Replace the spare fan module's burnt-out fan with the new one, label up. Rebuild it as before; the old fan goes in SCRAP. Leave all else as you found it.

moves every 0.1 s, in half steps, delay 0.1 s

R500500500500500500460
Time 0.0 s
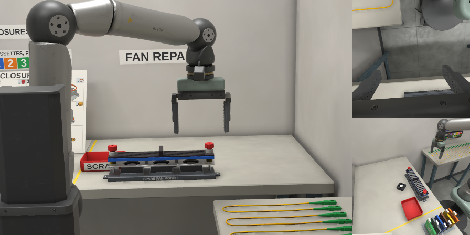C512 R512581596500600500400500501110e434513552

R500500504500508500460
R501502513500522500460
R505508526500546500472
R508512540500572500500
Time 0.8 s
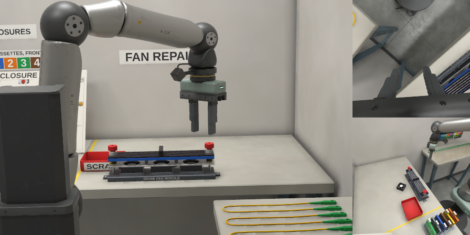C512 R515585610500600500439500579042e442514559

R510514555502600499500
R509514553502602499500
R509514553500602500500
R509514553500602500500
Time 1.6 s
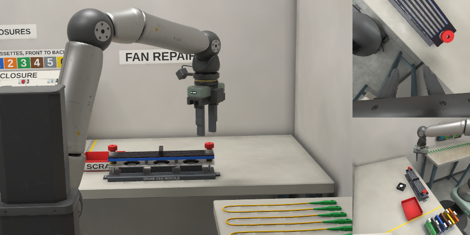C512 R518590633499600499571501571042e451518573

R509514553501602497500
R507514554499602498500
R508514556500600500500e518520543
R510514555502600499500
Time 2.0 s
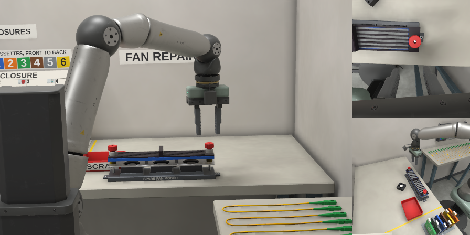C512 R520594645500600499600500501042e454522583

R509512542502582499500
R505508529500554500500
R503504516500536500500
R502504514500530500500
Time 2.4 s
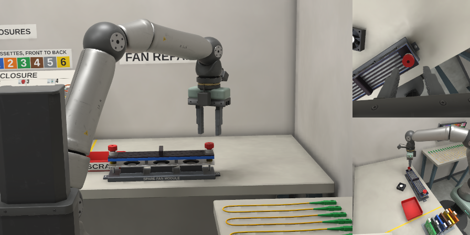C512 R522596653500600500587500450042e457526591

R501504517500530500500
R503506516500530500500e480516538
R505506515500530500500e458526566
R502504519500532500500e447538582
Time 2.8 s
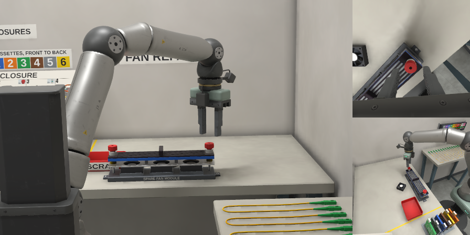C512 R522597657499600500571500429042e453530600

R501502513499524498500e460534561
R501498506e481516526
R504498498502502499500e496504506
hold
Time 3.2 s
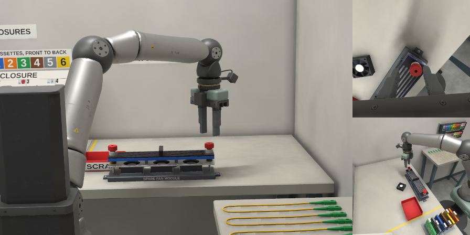C512 R522597659500600500563500422042e448534608

hold
hold
R497506495
R496514486
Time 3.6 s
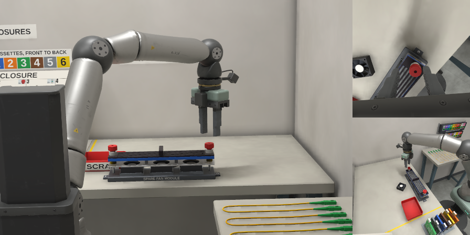C512 R523597659500600500563500422042e448534608

R495526485500502500500
R495536485
R496534491
R498522496
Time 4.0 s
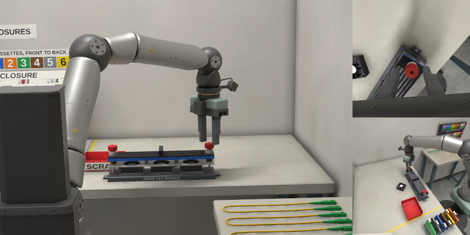C512 R522604656500600500562500422042e446533607

R500512500
hold
hold
R500500500500500500472
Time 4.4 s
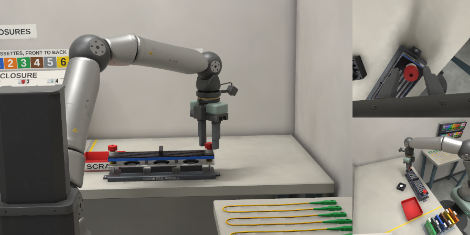C512 R521606656500600500562500422042e446533608

hold
hold
hold
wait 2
R500500500500468500500
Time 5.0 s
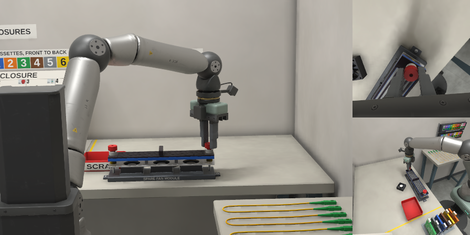C512 R521606656500600500562500422024e446533608

R500500500500434500500
R500500500500412500500
R500500500500398500500
R500500500500392500500
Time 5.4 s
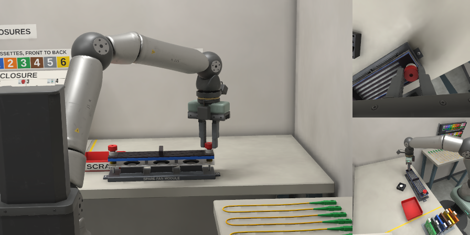C512 R522606656500600500596500473024e449531604

R500500500500390500500
R500500500500390500500
R500500500500390500500
R500500500500390500500
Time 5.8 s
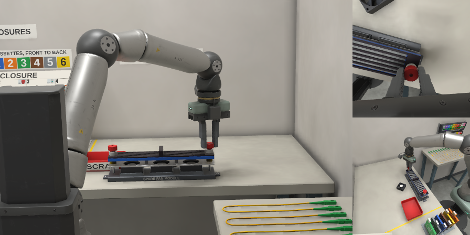C512 R522606656500600500590500544024e452530601

R500500500500390500500
R500500500500392500500
R498500501500392500500
R498500501500390500500
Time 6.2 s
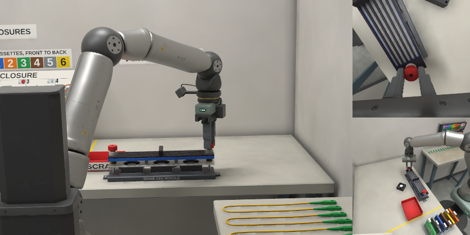C512 R522606656500600500518500598024e456529597

R500500500500390500500
R500500500500390500500
R500500500500392500500
R499500498500392500500
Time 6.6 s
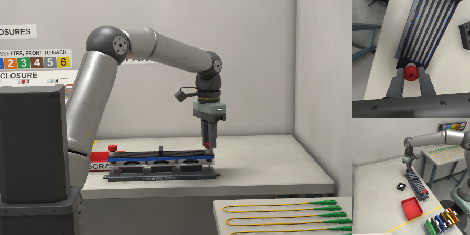C512 R522606656500600500448500585024e458528594

R499500498500390500500
R499500498500390500500
R499500498500392500500
R499500498500392500500
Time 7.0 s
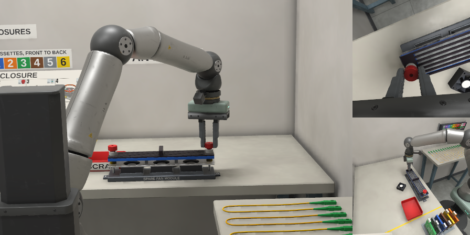C512 R522606656500600500402500519024e461527591

R499500498500392500500
R499500498500390500500
R499500498500390500500
R500500500500392500500
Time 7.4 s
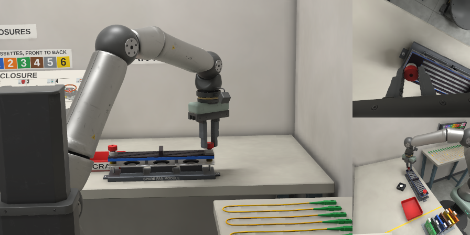C512 R521606656500600500426500432024e465527588

R500500500500392500500
R500500500500390500500
R500500500500390500500
R500500500500392500500
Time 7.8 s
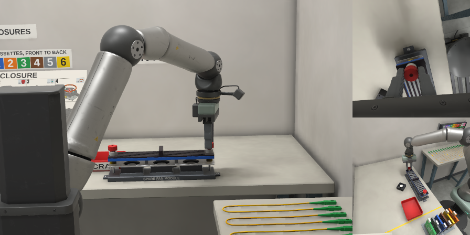C512 R521606656500600500500500400024e468528585

R500500500500392500500
R500500500500404500500
R500500500500424500500
R500500500500456500500
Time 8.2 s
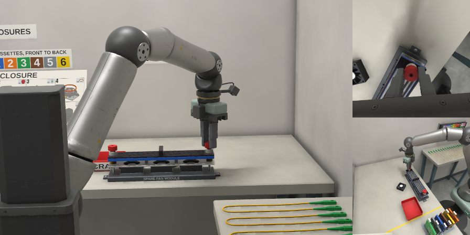C512 R521606656500600500561500421024e470528583

hold
hold
hold
R500500500500500500511
hold
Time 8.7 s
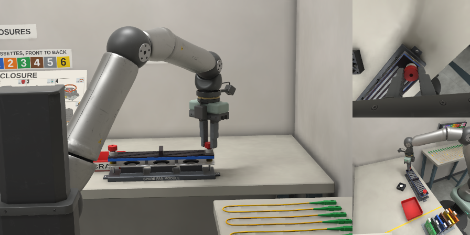C512 R521606656500600500570500429024e471528583

hold
hold
R500500500500518500500
R500500500500548500500
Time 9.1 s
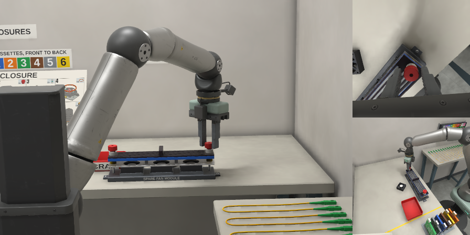C512 R521606656500600500569500428035e471528583

R500500500500576500500
R500500500500596500500
R500500500500604500500
R500500500500608500500
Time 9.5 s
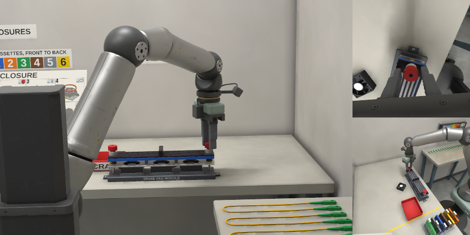C512 R522606656500600500525500403035e469528585

R500500500500610500500
R500500500499608498500
R500500500500608500500
R500500500500608500500
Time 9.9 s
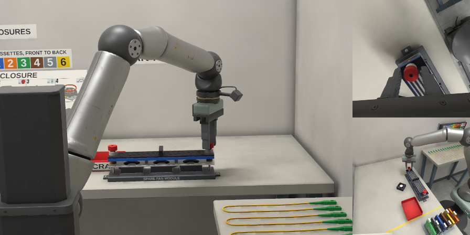C512 R521606656500600500437500422035e465527588

R500500500500610500500
R500500500500610500500
R500500500500608500500
R500500500500608500500
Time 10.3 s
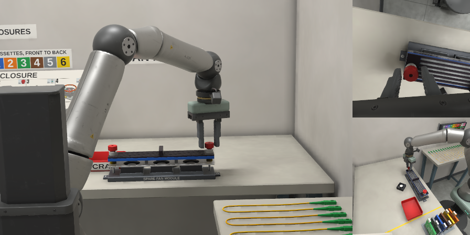C512 R522606656500600500401500484035e462527590

R500500500500610500500
R500500500501610502500
R500500500500608500500
R500500500500610500500
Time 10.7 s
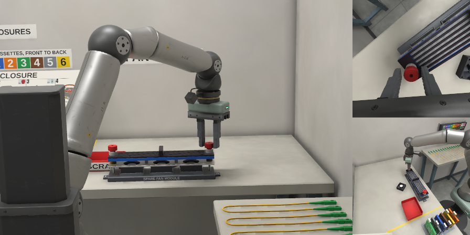C512 R521606656500600500422500562035e459528593

R500500500500610500500
R500500500500608500500
R498500501500608500500
R500500500500610500500
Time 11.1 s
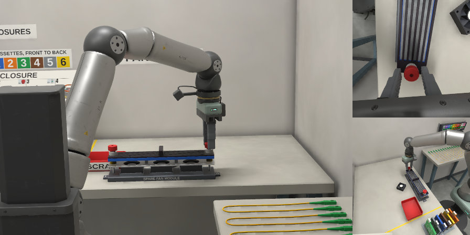C512 R521605656500600500503500600035e455528596

R502500499500610500500
R500500500500608500500
R500500500500608500500
R500500500500608500500
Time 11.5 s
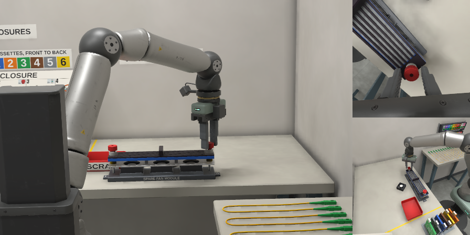C512 R522605656500600500576500565035e452530600

R500500500500608500500
R500500500500610500500
R500500500500610500500
R500502500500610500500
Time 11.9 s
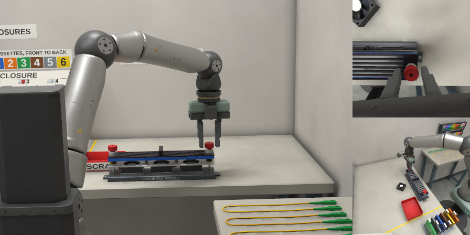C512 R522605656500600500600500498035e450531603

R500500500499602498500
R500500500499586498500
R500500500500560500500
R500500500500528500500
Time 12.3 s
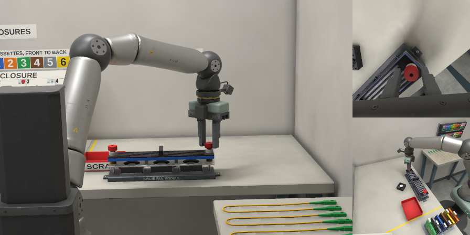C512 R521606656500600500571500430035e446533608

hold
hold
R502500499500498500479
hold
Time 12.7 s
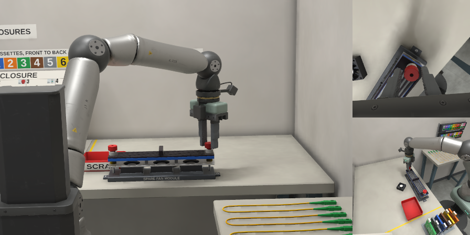C512 R521606656500600500562500421034e446534608

hold
hold
R500500500500484500500
R500500500500454500500
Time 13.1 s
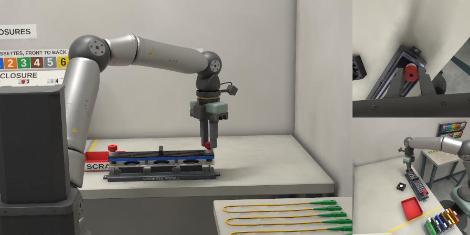C512 R522606656500600500566500425025e446534608

R500500500500424500500
R500500500500404500500
R500500500500394500500
R500500500500392500500
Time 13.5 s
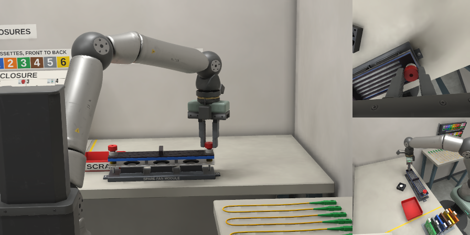C512 R522606656500600500599500483025e449531604

R500500500500392500500
R500500500500390500500
R500500500500390500500
R500500500500390500500
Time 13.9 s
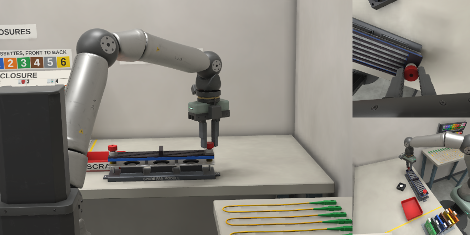C512 R522605656500600500585500553025e452530601

R500500500500392500500
R500500500500392500500
R500500500500390500500
R500500500500390500500
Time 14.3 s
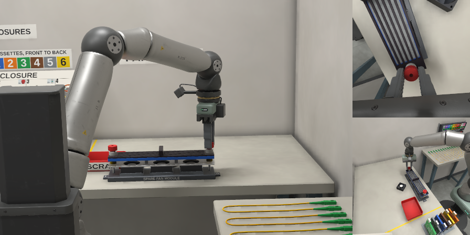C512 R522605656500600500508500600025e456528596

R500500500500390500500
R500500500500390500500
R500500500500392500500
R500500500500392500500
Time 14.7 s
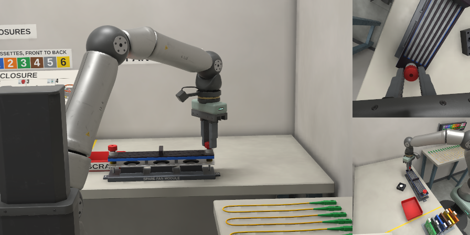C512 R522605656500600500432500573025e459528593

R500500500500390500500
R500500500500390500500
R500500500500390500500
R500500500500392500500
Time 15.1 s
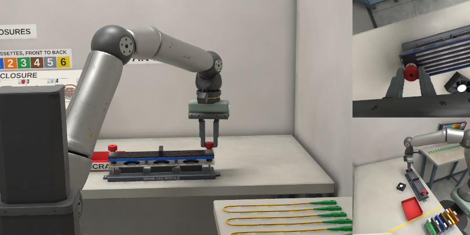C512 R522605656500600500400500498025e462527590

R500500500500392500500
R500500500500390500500
R500500500500390500500
R500500500500392500500
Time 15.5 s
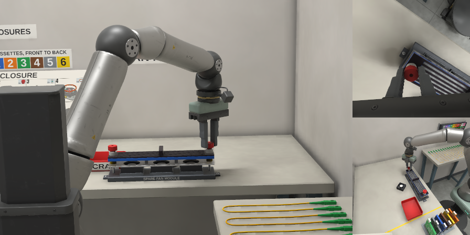C512 R521605656500600500434500425025e465528588

R500500500500392500500
R500500500500390500500
R500500500500390500500
R500500500500390500500
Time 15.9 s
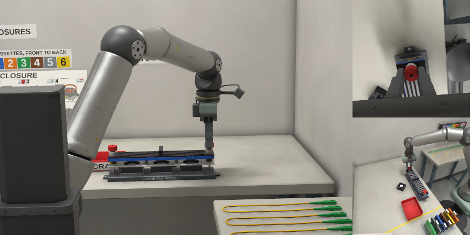C512 R521605656500600500500500400025e468528586

R500500500500398500500
R500500500500412500500
R500500500500440500500
R500500500500474500500
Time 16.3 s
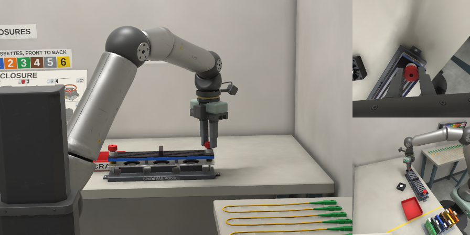C512 R522605656500600500568500427025e471528583

hold
hold
R500500500500500500510
hold
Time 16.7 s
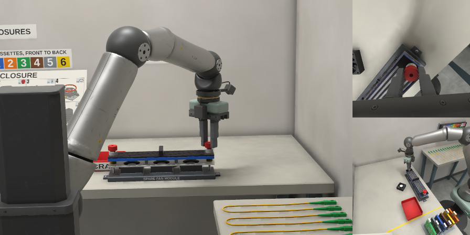C512 R522605656500600500570500429027e471528583

hold
hold
R500500500500504500500
R500500500500532500500
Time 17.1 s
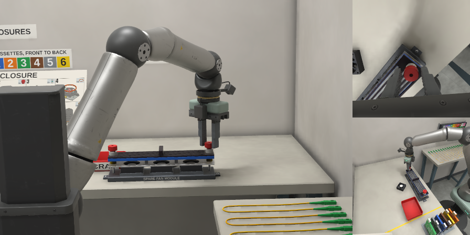C512 R522605656500600500569500428035e471528583

R500500500500562500500
R500500500500586500500
R500500500500602500500
R500500500500610500500
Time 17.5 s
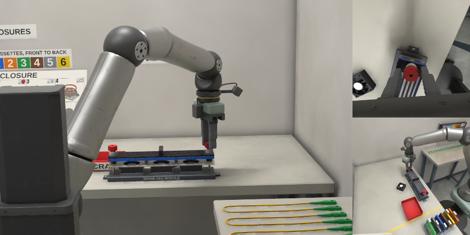C512 R521605656500600500515500401035e468528585

R500500500500608500500
R500500500500608500500
R500500500500610500500
R500500500500610500500
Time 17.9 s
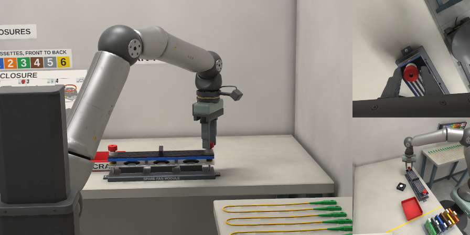C512 R522605656500600500446500416035e466527587

R500500500500608500500
R500500500500608500500
R500500500500610500500
R500500500500610500500
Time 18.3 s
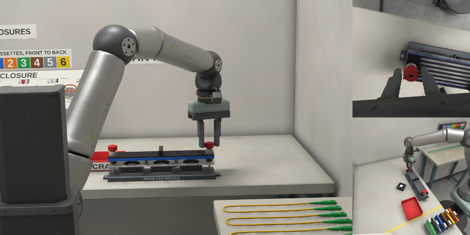C512 R522605656500600500400500495035e462527590

R500500500498608501500
R500500500498608501500
R500500500500610500500
R500500500502608499500
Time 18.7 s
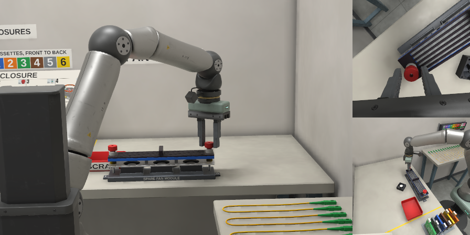C512 R522605656500600500422500562035e460528593

R500500500500608500500
R500500500500608500500
R500500500500610500500
R500500500500610500500
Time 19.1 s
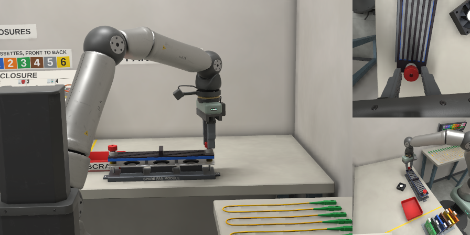C512 R522605655500600500504500600035e456528596

R500500500500608500500
R500500500500608500500
R500500500500610500500
R500500500500610500500
